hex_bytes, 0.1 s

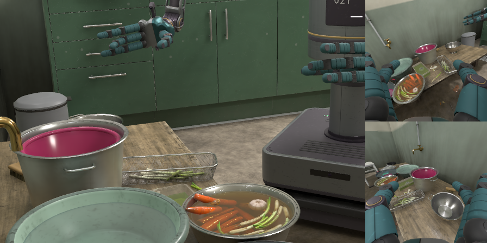R -186 314 1955, -37 11 -92, -92 4 38, 175, tips 0 -105 232, 37 160 210, 0 99 235, -37 160 210. L 352 315 1417, -99 7 12, 14 28 95, 175, tips 0 104 233, 37 -162 209, 0 -99 235, -37 -162 209. Camera 985, -1 31 95, 100 5 0

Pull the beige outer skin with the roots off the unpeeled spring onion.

7BE7868717A57B68BB3548008277FE8008008008007C07FD8008008008008007FF8008008003488007E37F580080080080082B7F3800800800
